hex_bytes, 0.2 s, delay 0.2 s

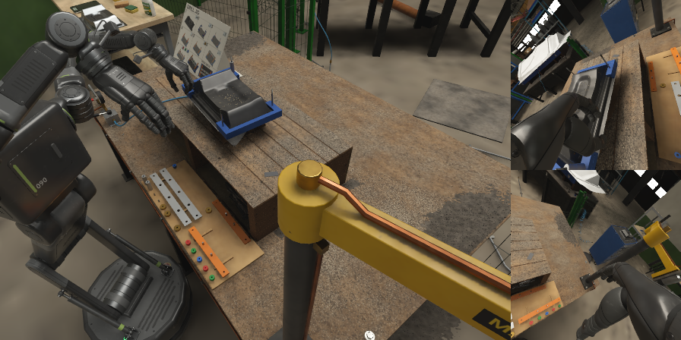R -274 451 595, 0 100 0, 94 0 -33, 96, tips 15 -12 123, 21 106 124, 4 106 125, -13 107 122, -28 104 102. L -336 711 1136, 4 100 0, -95 4 32, 32, tips 15 -23 124, 24 -70 126, 7 -70 125, -10 -40 66, -21 -39 60. Base. Camera 1090, -4 73 69, 100 5 0

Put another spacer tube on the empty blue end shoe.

8008008008008008000008008008008008008008008008008008008008008008009CC6A38C97F17FA835A95800800800800800800800800800800800800800800800800800800
